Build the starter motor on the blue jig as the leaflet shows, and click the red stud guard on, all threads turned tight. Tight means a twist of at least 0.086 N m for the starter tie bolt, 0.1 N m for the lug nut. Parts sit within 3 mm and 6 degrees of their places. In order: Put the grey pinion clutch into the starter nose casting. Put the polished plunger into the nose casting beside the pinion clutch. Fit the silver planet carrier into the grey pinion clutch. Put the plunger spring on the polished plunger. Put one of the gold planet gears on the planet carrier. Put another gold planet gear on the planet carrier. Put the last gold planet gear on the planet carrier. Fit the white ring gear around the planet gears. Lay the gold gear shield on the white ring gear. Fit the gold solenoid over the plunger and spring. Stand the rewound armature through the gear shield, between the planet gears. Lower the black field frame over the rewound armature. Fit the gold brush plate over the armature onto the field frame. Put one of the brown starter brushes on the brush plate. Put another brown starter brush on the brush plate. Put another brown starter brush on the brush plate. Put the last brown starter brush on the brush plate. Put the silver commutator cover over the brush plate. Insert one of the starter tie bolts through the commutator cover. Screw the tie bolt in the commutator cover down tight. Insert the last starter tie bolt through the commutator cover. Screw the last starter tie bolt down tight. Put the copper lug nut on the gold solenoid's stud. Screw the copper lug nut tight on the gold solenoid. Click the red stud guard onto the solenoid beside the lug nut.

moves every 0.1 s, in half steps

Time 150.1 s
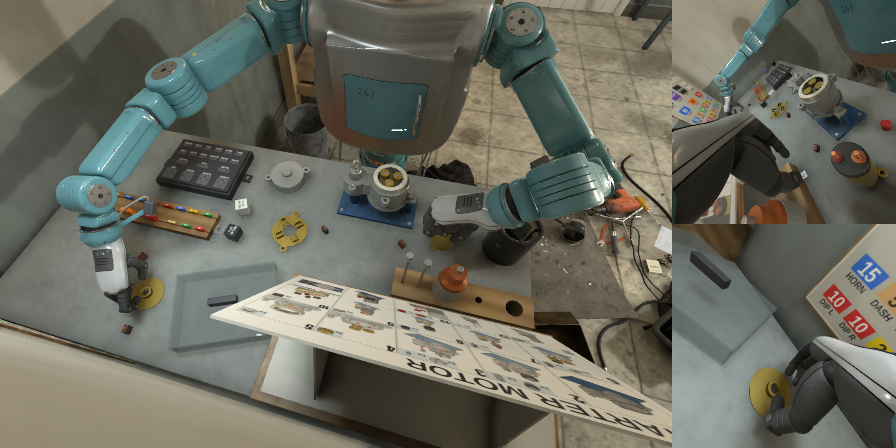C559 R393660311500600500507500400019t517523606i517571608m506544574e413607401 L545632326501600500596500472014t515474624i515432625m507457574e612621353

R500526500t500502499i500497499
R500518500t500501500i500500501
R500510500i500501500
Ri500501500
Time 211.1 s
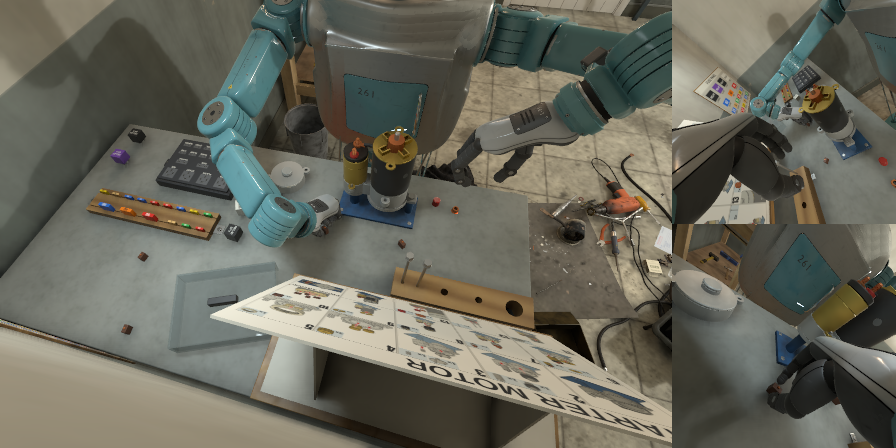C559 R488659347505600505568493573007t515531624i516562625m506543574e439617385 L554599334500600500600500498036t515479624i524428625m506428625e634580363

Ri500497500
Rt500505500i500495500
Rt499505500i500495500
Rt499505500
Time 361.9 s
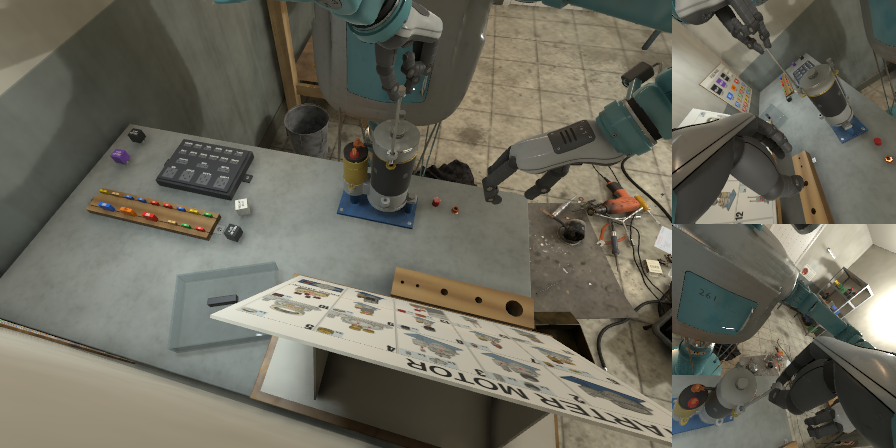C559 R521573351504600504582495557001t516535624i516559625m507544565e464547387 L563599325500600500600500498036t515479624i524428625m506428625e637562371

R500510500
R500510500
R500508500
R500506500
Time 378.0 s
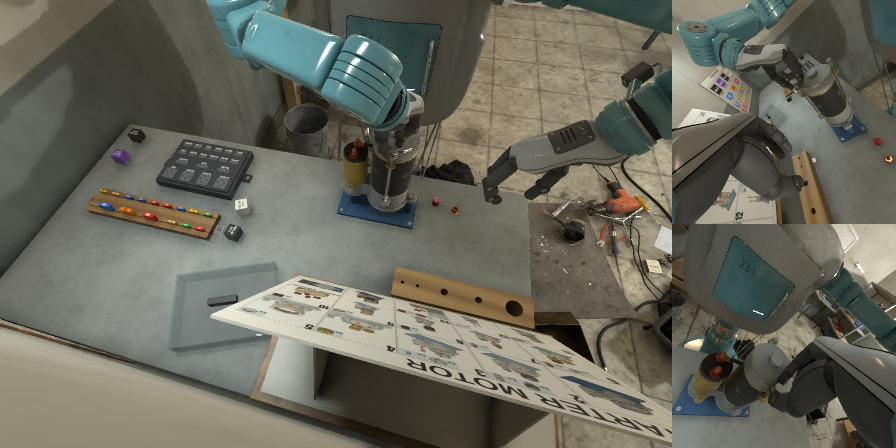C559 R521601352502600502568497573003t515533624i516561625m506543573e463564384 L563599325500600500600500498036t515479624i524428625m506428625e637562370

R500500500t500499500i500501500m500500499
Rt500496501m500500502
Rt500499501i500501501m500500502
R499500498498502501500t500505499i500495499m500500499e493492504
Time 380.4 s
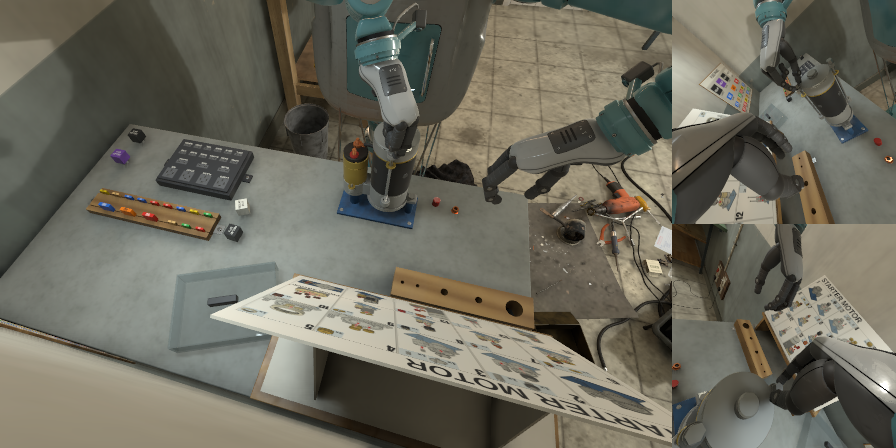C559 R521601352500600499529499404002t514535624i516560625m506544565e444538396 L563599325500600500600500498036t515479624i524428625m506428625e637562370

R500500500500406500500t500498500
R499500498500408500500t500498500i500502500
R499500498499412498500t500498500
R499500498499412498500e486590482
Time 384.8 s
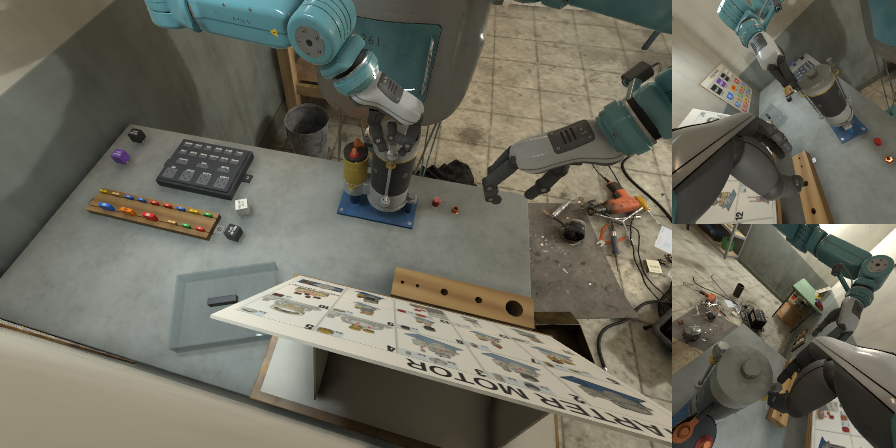C559 R521601352501600500595498468008t515530624i516564626m507543566e435557394 L563599325500600500600500498036t515479624i524428625m506428625e637562371

R500502500500398500500m500498504
R500500500500394500500m500500502
R502500499498392501500m500500502e596510465
R502500499497402499500t500501500i500498499m499502504
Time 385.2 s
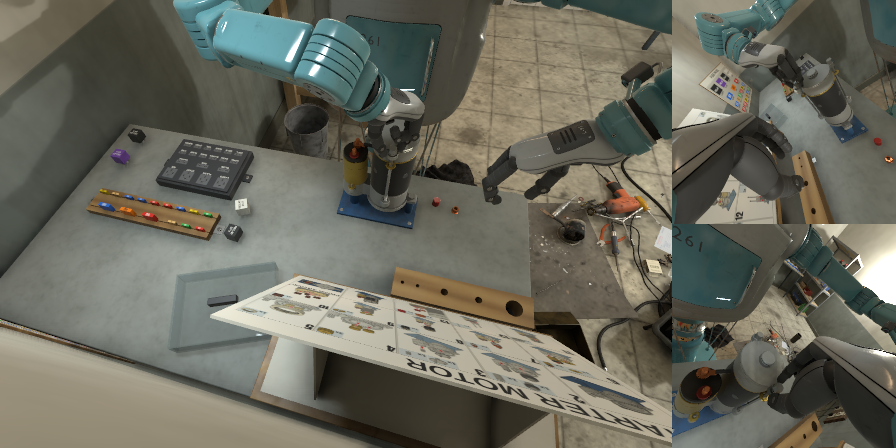C559 R521602351502600501588498548008t515530624i516564626m507542571e450566387 L563599325500600500600500498036t515479624i524428625m506428625e637562370

R503500501498420501500
R501500502499448503500e563484491
R500500500499476503500
R497500499m500500501
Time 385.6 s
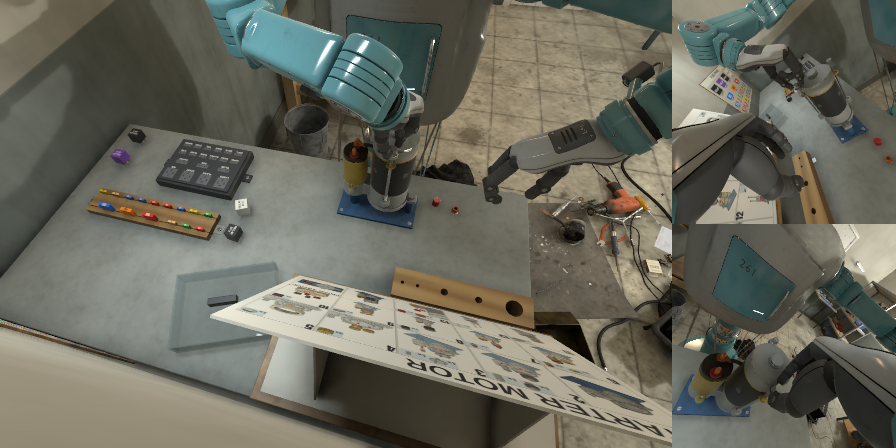C559 R521601352502600502568498573007t515531624i516562625m506544574e463564384 L563599325500600500600500498036t515479624i524428625m506428625e637562371

hold
hold
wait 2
R500500500500502500500t500504500i500497500
R500500500500504500500e494492501
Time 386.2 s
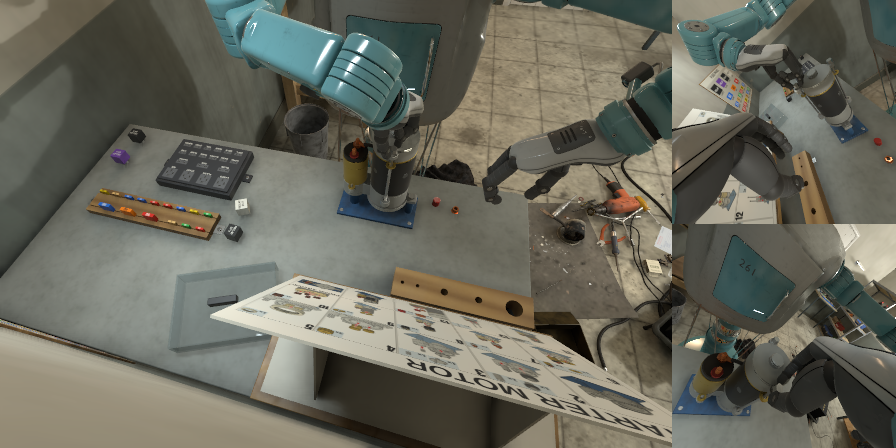C559 R521601352501600502569498572004t515533624i516561625m506543574e463564384 L563599325500600500600500498036t515479624i524428625m506428625e637562371

R500500500500510500500t500504500i500497500e486492503
R500500500500520500500t500504500i500496500e473496505
R500500500500546500500t500504500
R499500498500572500500t500502499i500498499
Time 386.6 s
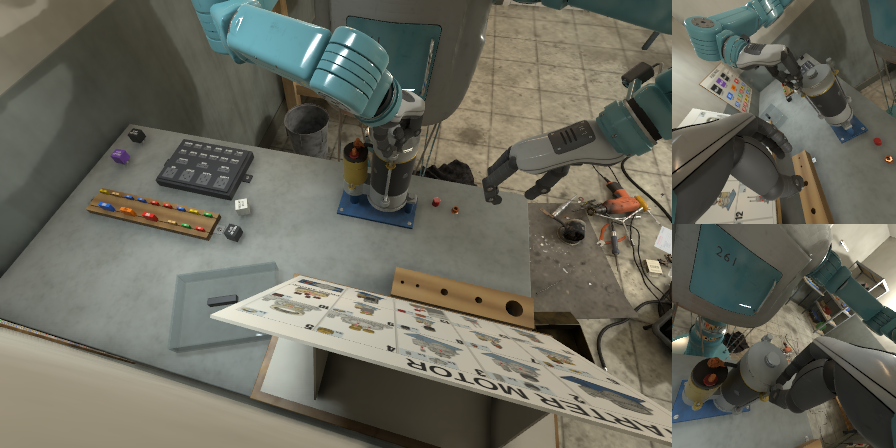C559 R521601352501600501584499554001t515535625i516559626m506543574e457563385 L563599325500600500600500498036t515479624i524428625m506428625e637562370

R497500499500594500500t501506498i501495498m500500498e400488533
R498502501500606500500t501510496i501491496m500500497
R498500501499606498500t501509497
R500500500499600498500i501490497m500500497e447440536
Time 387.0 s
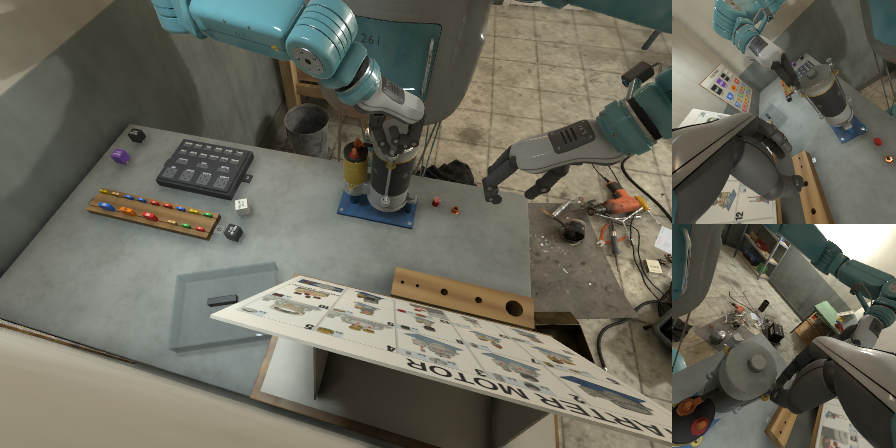C559 R521602352501600500599499485000t515537624i516559625m506544572e439558392 L563599325500600500600500498036t515479624i524428625m506428625e637562371

R500498500499594498500i502490497m500500497
R500498500499588498500m500500497
R500498500499584498500m500500497
R500500500500584500500e525440510
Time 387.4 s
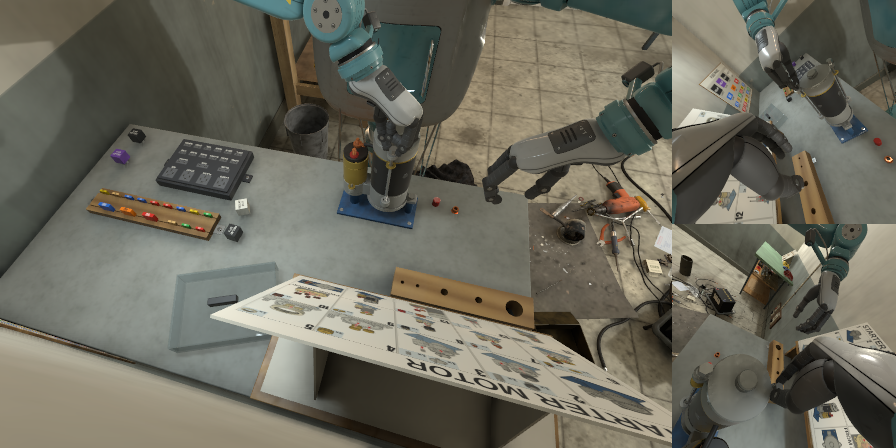C559 R521602352501600499572498430000t515537624i516559625m506544568e436542398 L563599325500600500600500498036t515479624i524428625m506428625e637563370

R500500500502586499500m500500497e532476493
R500500500500588500500
R499500498500588500500t502509498m500500497
R500498500500566500500t501505498i500494498m500500499
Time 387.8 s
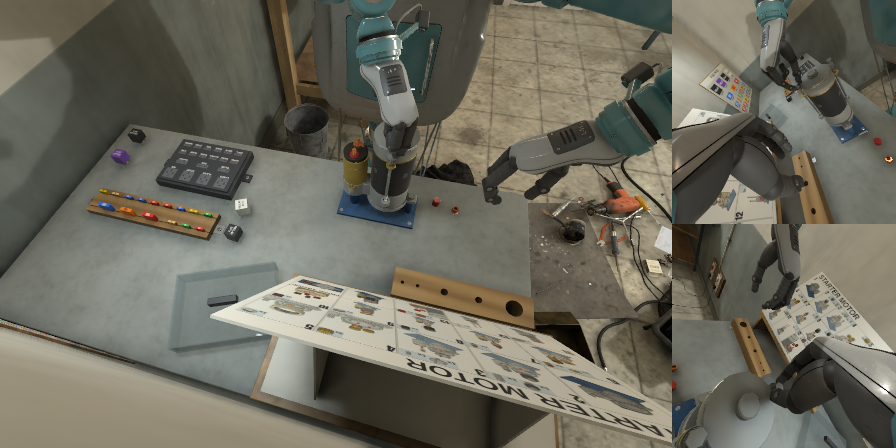C559 R521602352500600499519499402000t515536624i517559625m506544565e445537396 L563599325500600500600500498036t515479624i524428625m506428625e637562371

R500498500500514500500t500501500i500499500m500500501
R497500499500460500500t500499500i500501500
R497500499500422500500t500499500i500502500e442526514
R498500501500408500500t500498500i500502500
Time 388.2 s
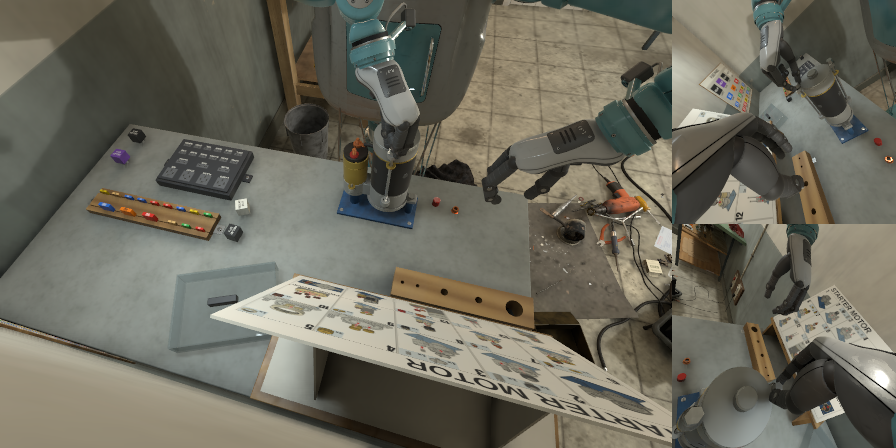C559 R521602352500600499549499413002t515535624i516561625m506544566e442539397 L563599325500600500600500498036t515479624i524428625m506428625e637562371

R500500500499408498500t500497500i500502500
R500500500501412497500
R499500498500410500500e485584483
R499500498500408500500m500500501e506600472
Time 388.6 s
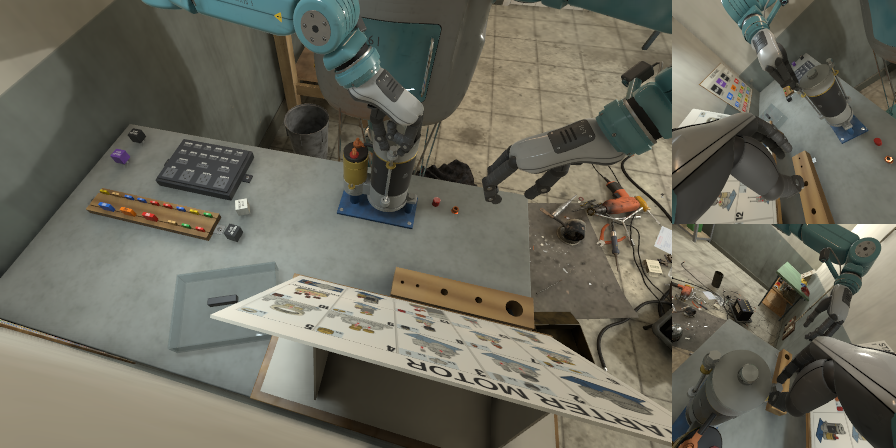C559 R521601352501600500587499452006t515532624i516563625m506544566e435551396 L563599325500600500600500498036t515479624i524428625m506428625e637562371

R499502498500404500500t500498500m500499503
R499502498500398500500i499501500m500498504
R502500499497394499500m500499504
R503500501497392499500t500499500e594514464
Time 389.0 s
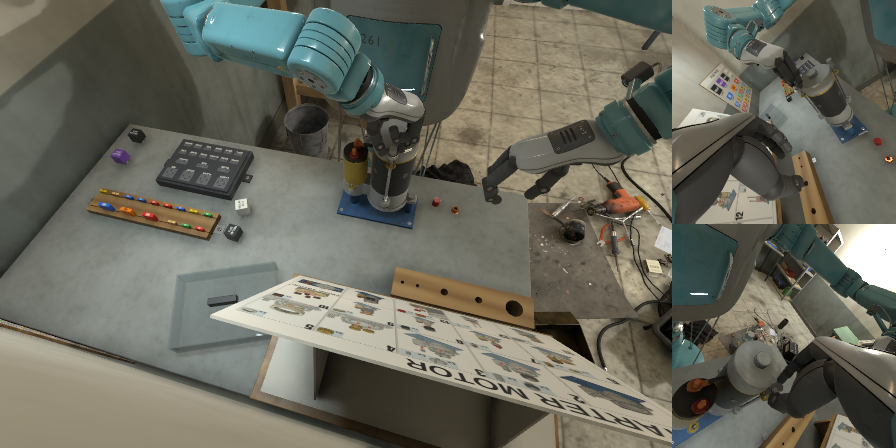C559 R521602352502600501596498529007t515531624i516564625m506542571e444565389 L563599325500600500600500498036t515479624i524428625m506428625e637562370

R500500500500402500500t501500500i499499500m500500502
R500500500500420500500i500499500m500500502
R500500500498444501500t500501500m500500502e564484490
Ri500499500m500501502
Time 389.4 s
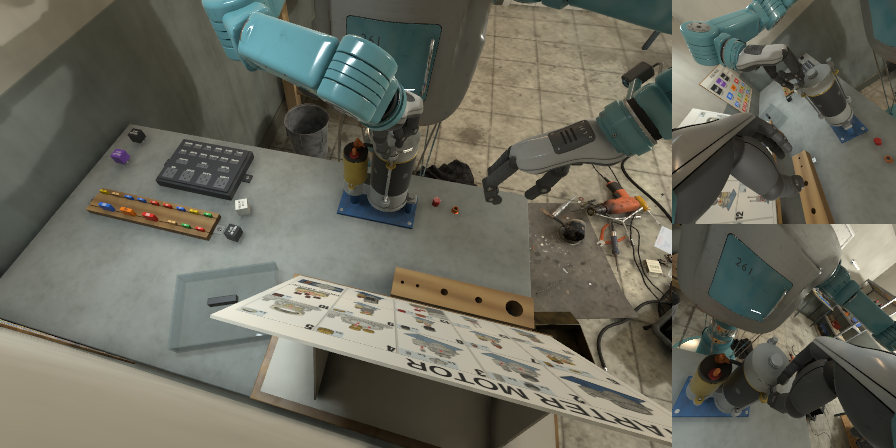C559 R521601352502600502569497572007t515531624i515563626m506542573e462565385 L563599325500600500600500498036t515479624i524428625m506428625e637562370

R499500498499492503500
Rm500501501
hold
hold
hold
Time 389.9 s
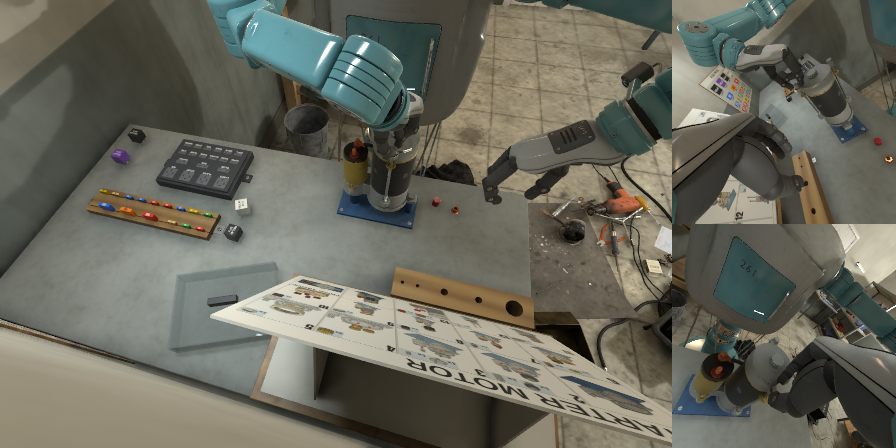C559 R521602352501600502568497573006t515531624i515563626m506543574e463563384 L563599325500600500600500498036t515479624i524428625m506428625e637562371

R500500500498502501500t500504500i501494500
R500500500498504501500e492492502
R500500500500510500500t500504500i501494500e484492504
R500500500500520500500t500504500i500499499
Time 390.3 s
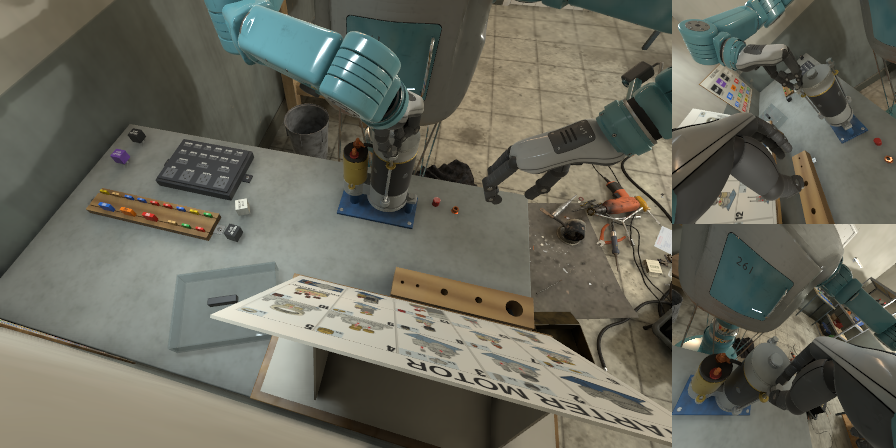C559 R521601352501600501571498571002t515534624i516559626m506543574e462562385 L563599325500600500600500498036t515479624i524428625m506428625e637562371

R497502499500546500500t500501500i500496499
R497500499500572500500t501505498i501493497m500500499
R498500501500594500500t501508497i502488496m500500497e403490529
R497502499500608500500t502509497i502487496
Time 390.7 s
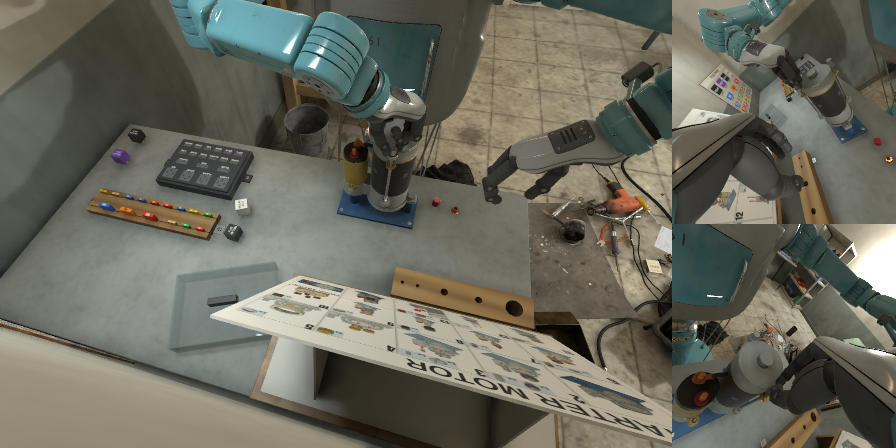C559 R521602352501600501597499523000t515536624i516558625m506544572e447562388 L563599325500600500600500498036t515479624i524428625m506428625e637562370

R497500499499608498500m500500497e420454541
R497500499499602498500m500500497
R497500499499594498500m500500497
R497500499499588498500m500500497e494418528
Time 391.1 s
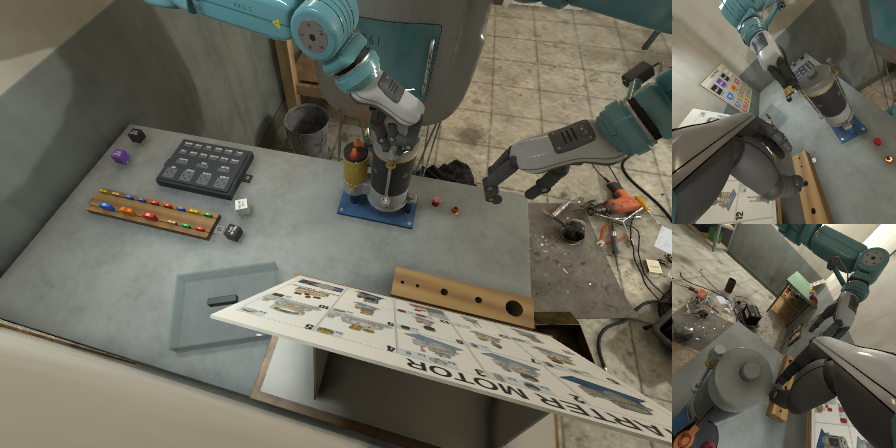C559 R521602352501600499589499454000t515536624i516558626m507544569e435550396 L563599325500600500600500498036t515479624i524428625m506428625e637562371

R498500501500584500500
R498500501500582500500t501508497m500500497e526436511
R498500501500584500500e531474495
R497500499500586500500m500500497
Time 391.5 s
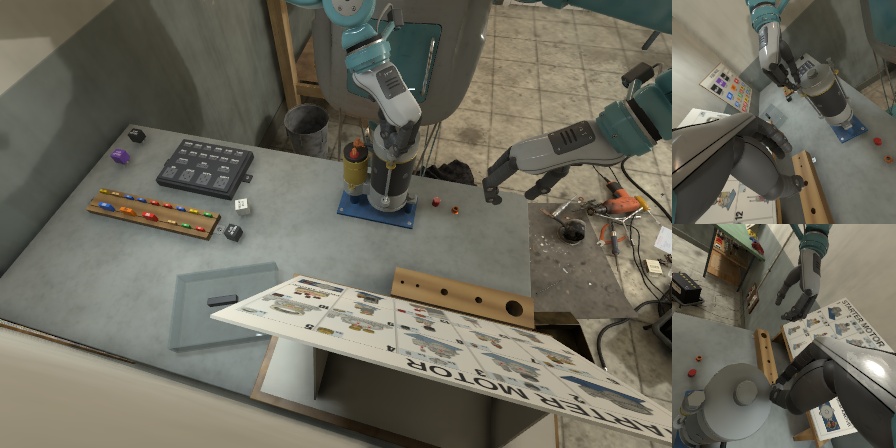C559 R521602352501600499548499412000t515536624i516558626m507544566e439538398 L563600325500600500600500498036t515479624i524428625m506428625e637562370

R498500501498588501500
R498498501499570503500t500505499i501492498
R498500501499518503500t500501500i500498500m500500501
R496500500500466500500t500499500i500501500
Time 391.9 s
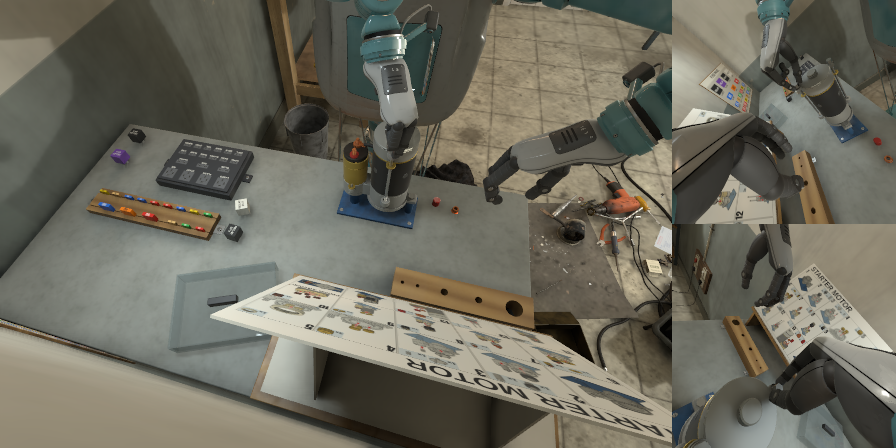C559 R521602352501600499520498402001t515535624i516559626m507544565e447536396 L563599325500600500600500498036t515479624i524428625m506428625e637562370

R496500502500428500500t500499500i500501500
R498500501501410502500t500498500i500502500
R499500498498406501500t500497500i500501499e456540506
R499500498499412498500t500497500i500502499
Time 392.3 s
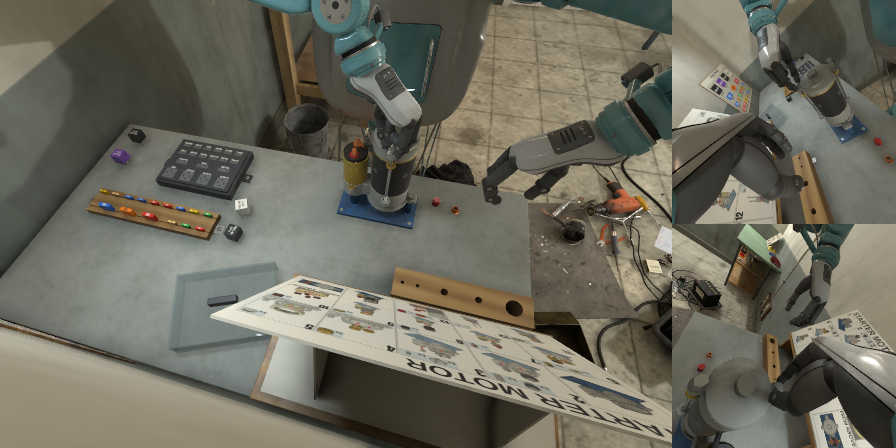C559 R521602352501600499572499431005t515533624i515562626m507544566e437543397 L563599325500600500600500498036t515479624i524428625m506428625e637562370

R499500498499414498500t500499500i500502499e482574487
R499500498500410500500e500602473
R499502498500404500500t500499500i500502500m500500502
R499504498500398500500i500501500m500501504
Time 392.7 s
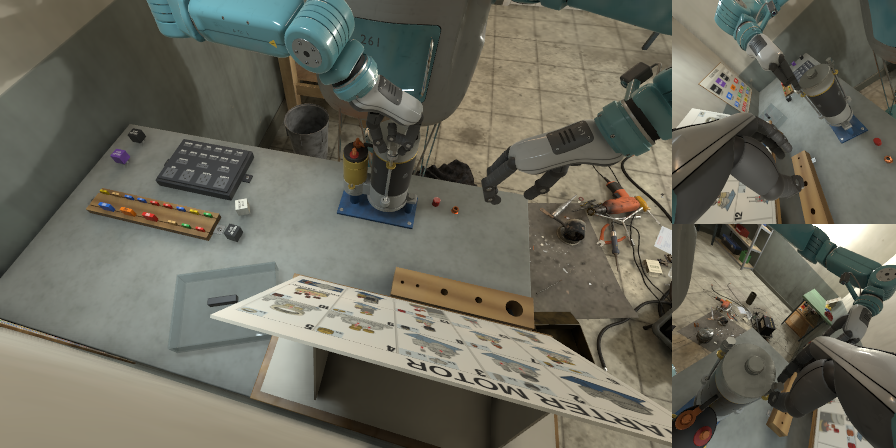C559 R520602352502600501599498488007t515532624i516565626m507544567e436560393 L563600325500600500600500498036t515479624i524428625m506428625e637563370

R502498499497394499500t500498501m500500504
R501500502497394499500i500499500m500501504e591516463
R500500500498398501500t500500501i500498499m499499505
R502500499500416500500i500498500m499500502
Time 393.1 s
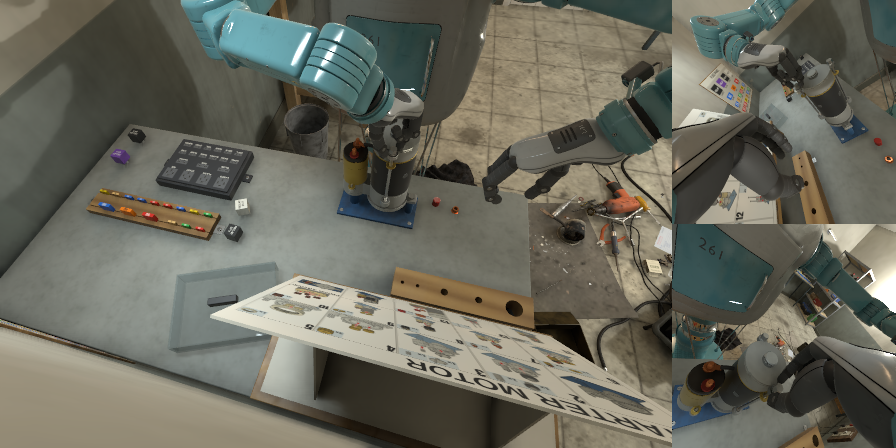C559 R521601352502600501582497558008t515530625i516564625m506544572e453565386 L563599325500600500600500498036t515479624i524428625m506428625e637562371

R503502501500438500500t500501500m500500502e575486484
R500500500499468503500m500500502
Rm500500502
hold
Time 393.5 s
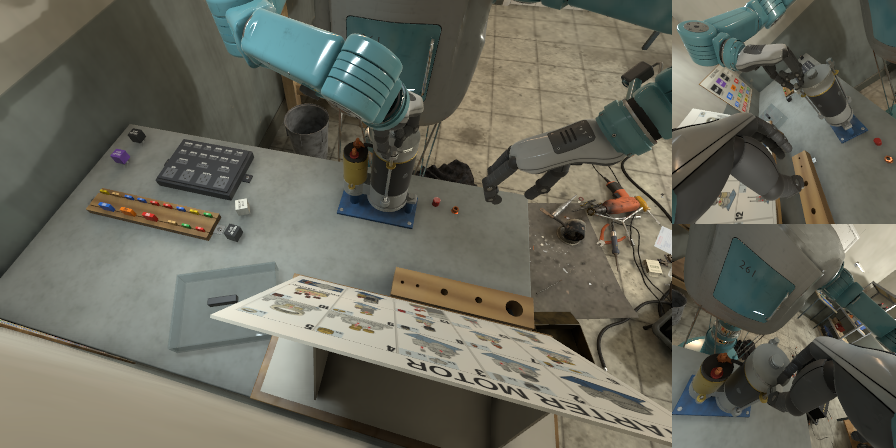C559 R521601352501600502568498573007t515531625i516563626m506544574e463563384 L563599325500600500600500498036t515479624i524428625m506428625e637562370

hold
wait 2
R500500500500502500500t500505500i500495500
R500500500500504500500t500506500i500494500
R500502500500510500500t500506500i500494500e486494503
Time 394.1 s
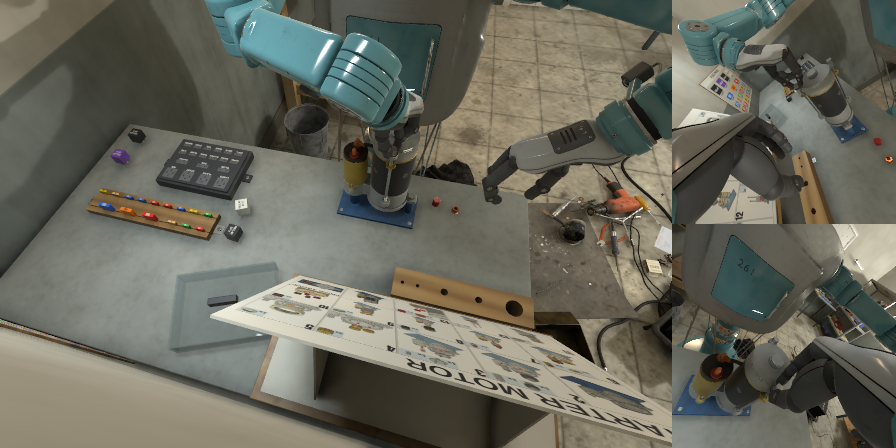C559 R521601352501600502570498571002t515535625i516559626m506544574e463563384 L563599325500600500600500498036t515479624i524428625m506428625e637562370

R500502500500522500500i500499500
R499500498500546500500t500505498i501495498m500500499
R497502499500572500500t501509497i502491497m500500497
R498502501500594500500t502511496i502488496e403488529
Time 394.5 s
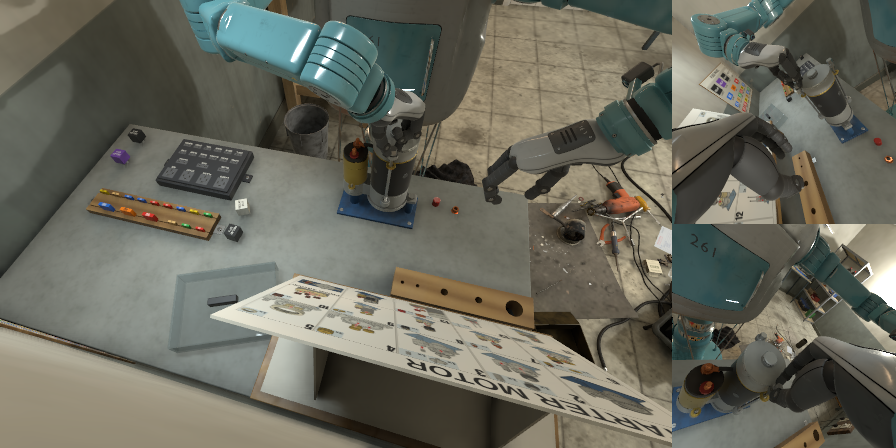C559 R521602352501600501592499540000t515536625i516559626m506544572e452563387 L563599325500600500600500498036t515479624i524428625m506428625e637562370

R498500501500606500500m500500497
R498500501499606498500m500500497e419450543
R498500501499600498500m500500497
R498500501499594498500m500500497
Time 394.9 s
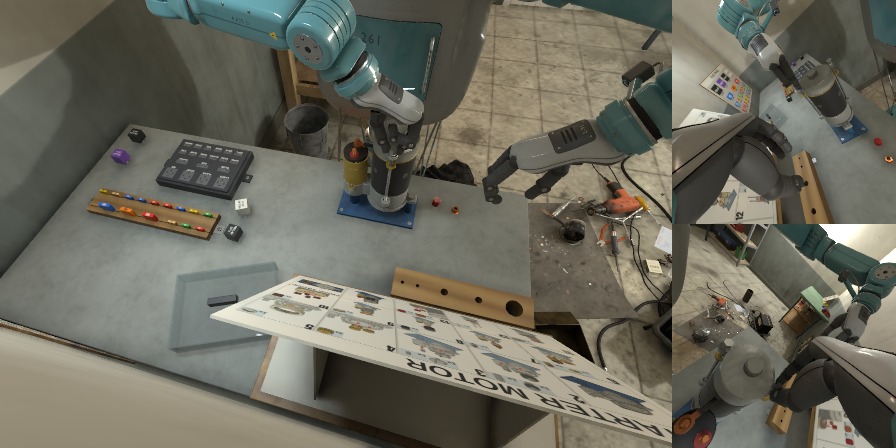C559 R521602352502600500595499468000t515537624i516559626m506544569e436553394 L563599325500600500600500498036t515479624i524428625m506428625e637562371

R499500498500588500500
R499500498500584500500m500500497
R498500501500582500500
R498500501498584501500e528472497
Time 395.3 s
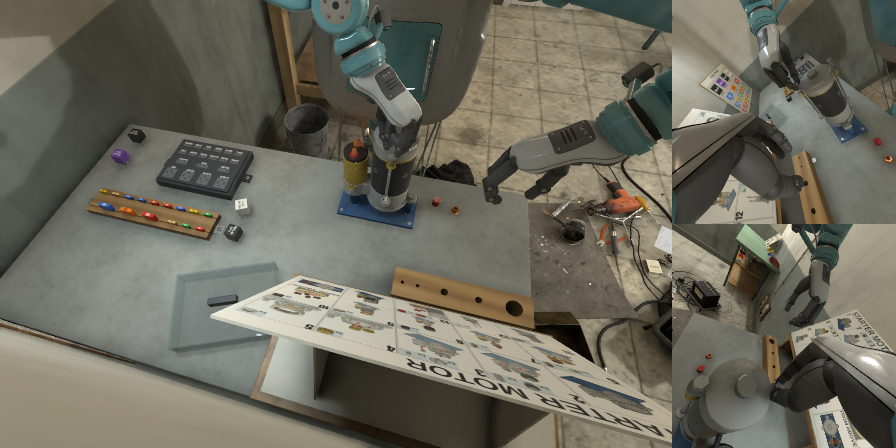C559 R521602352502600499561498421000t515537624i516559626m506544566e438539398 L563599325500600500600500498036t515479624i524428625m506428625e637562371

R497500499501586502500m500500497
R499500498500586500500
R499500498498570501500t501506498i501492497m500500499
R497500499498518501500t499502500i500498500m500500501
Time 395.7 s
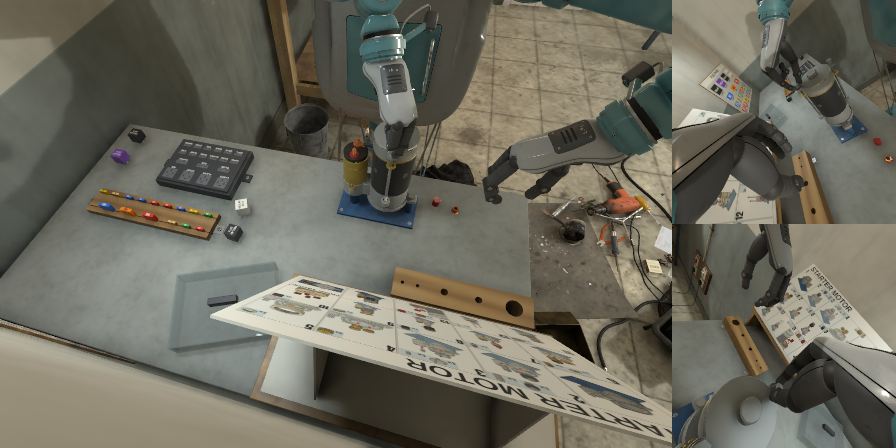C559 R521602352501600498514498401000t515536624i516559626m506544564e447535396 L563599325500600500600500498036t515479624i524428625m506428625e637562370

R497500499501466502500t499500500i500501500m500500502
R496500500500428500500t500499500i500502500e446526512
R497502499500410500500t500498500i500502500
R499500498500406500500t500497500i500502500
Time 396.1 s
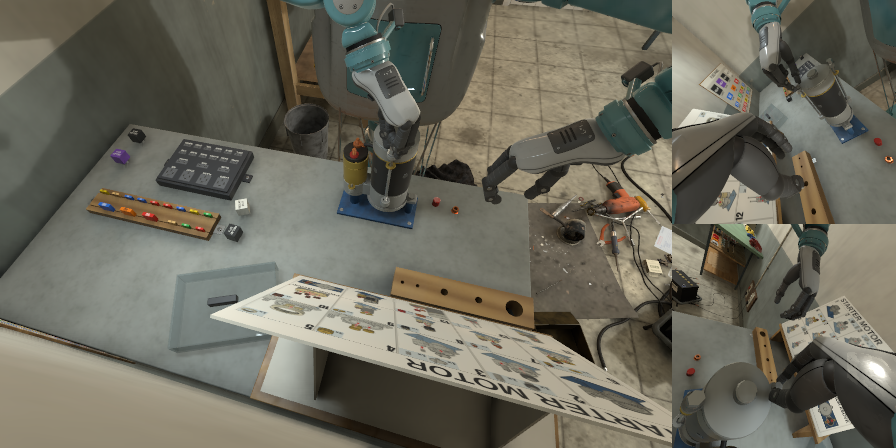C559 R520602352501600499553499415002t516536624i516562626m506544566e439540397 L563599325500600500600500498036t515479624i524428625m506428625e637562371

R499500498499410498500t499494500i499504500m500500502
R499500498499412498500t499493500i499503499m500501503e479580486
R499500498499410498500t499496500i499501499m500501504e497596477
R499500498500406500500t500499500m500501503
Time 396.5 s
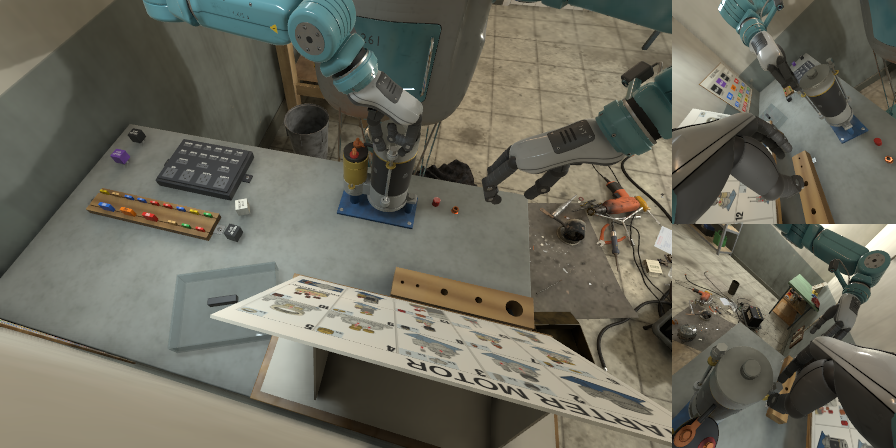C559 R520602352501600500593499463011t515529624i515565626m506545568e435555395 L563599325500600500600500498036t515479624i524428625m506428625e637562371

R500500500500400500500i500499500m500500502
R503500501500394500500m500500502
R502502499499392498500
R502502499497398499500t500502500i500498500m500499504
